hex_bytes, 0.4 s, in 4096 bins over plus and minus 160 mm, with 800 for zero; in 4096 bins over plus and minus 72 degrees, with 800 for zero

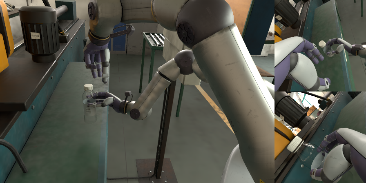R -187 498 859, -96 7 -27, -27 0 96, 49, tips 17 19 137, 25 84 138, 6 84 138, -15 84 134. L -109 295 691, 9 99 -7, 50 -11 -86, 50, tips 17 -18 136, 26 -85 138, 5 -85 137, -11 -30 88. Camera 629, 3 45 89, 100 -7 0

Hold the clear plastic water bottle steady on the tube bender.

7A94AE8A790D7F97F2AD28008008008008008008008008008008008006E05B29218628008C27E3800800800800800800800800800800800800
